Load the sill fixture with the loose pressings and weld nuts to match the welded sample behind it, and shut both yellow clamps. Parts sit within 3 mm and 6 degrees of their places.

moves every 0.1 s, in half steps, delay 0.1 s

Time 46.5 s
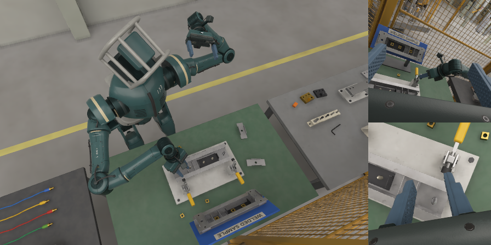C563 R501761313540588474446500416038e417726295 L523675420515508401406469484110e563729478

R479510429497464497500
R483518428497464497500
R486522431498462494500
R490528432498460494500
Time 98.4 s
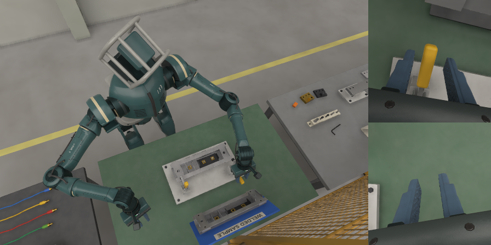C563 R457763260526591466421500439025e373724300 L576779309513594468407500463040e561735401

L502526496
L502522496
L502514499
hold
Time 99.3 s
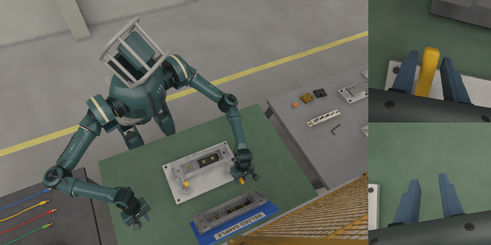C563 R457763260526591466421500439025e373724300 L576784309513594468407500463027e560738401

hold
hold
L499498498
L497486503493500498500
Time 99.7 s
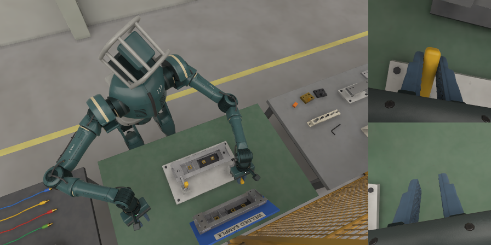C563 R457763260526591466421500439025e373724300 L576784309513594468407500463018e560738401

L495472504486500493500
L493454514478500490500
L487436524470500486500
L484436537470500486500
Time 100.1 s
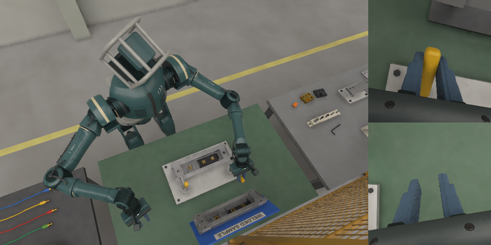C563 R457763260526591467421500439025e373724300 L576779310517588456407500463018e564738407

L481448542471500488500
L478460548473500486500
L478470548474500488500
L481480542482498491505
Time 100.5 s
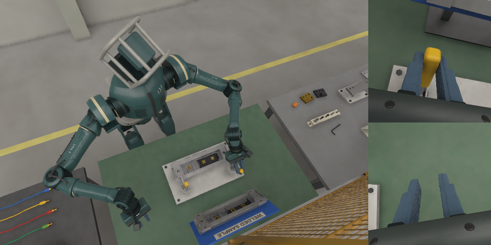C563 R457763260526591467421500439025e373724300 L572769318525572435407499463018e569740426

L483488535489498493500
L485492529493500495500
L487496524493500495500
L488496523493500495500
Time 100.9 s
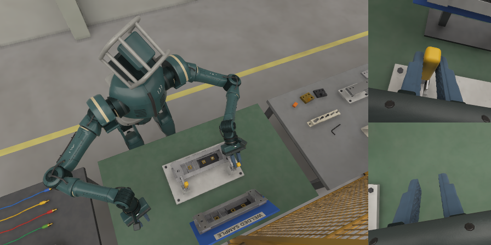C563 R457763260526591467421500439025e373724300 L570767325528563428407499463018e570742437

L488498520495500494500
L492498512
hold
L492498509502500499500
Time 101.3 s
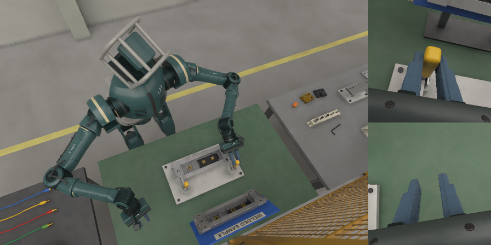C563 R457763260526591467421500439025e373724300 L569767327530559425407500463018e570743441

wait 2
L495500504502500499514
L497500500
L502500499
L503498497
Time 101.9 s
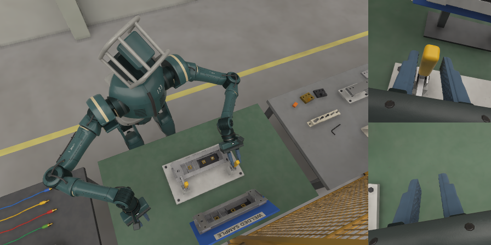C563 R457763260526591466421500439025e373724300 L568767327530559425407500463032e570743441

L498480507
L493456516
L489444525505500503500e509466508
L484442534512500505538
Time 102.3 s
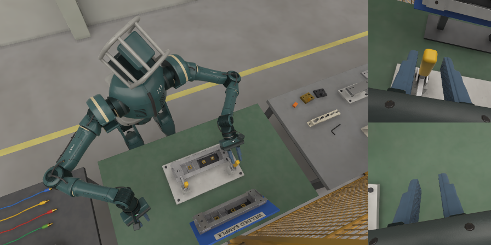C563 R457763260526591466421500439025e373724300 L568761329530560426407500463032e571741442

L471454553523498509500
L456470569532500513500
L448472575536500514500
L449470572536500514500
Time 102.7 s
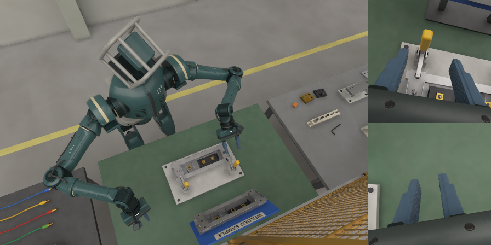C563 R457763260526591466421500439025e373724300 L561751342525574438407501463061e572733443

L458476559529500512500
L468486546521500509500
L482494525512500505500
hold
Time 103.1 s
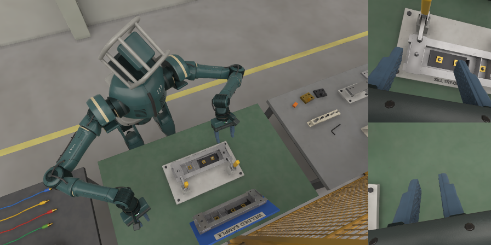C563 R457763260526591466421500439025e373724300 L552747354519586453407501463070e573728442

hold
hold
hold
hold
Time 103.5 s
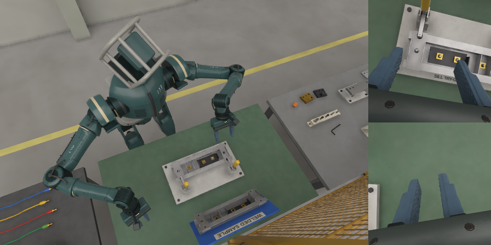C563 R457763260526591466421500439025e373724300 L552747354519587454407501463070e573727442

hold
hold
hold
hold
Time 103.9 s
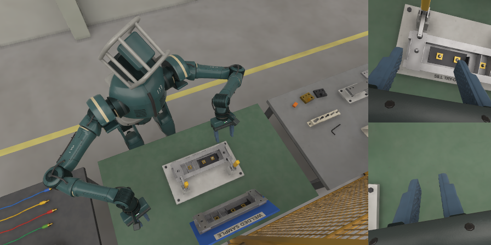C563 R457763260526591466421500439025e373724300 L552747354519587454407501463070e573727442

hold
hold
hold
hold
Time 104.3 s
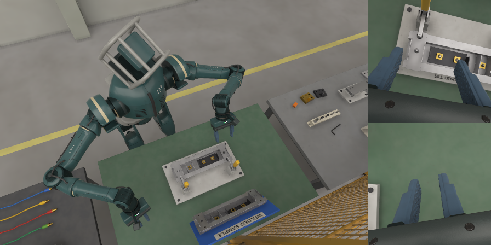C563 R457763260526591466421500439025e373724300 L552747354519587454407501463070e573727442

done
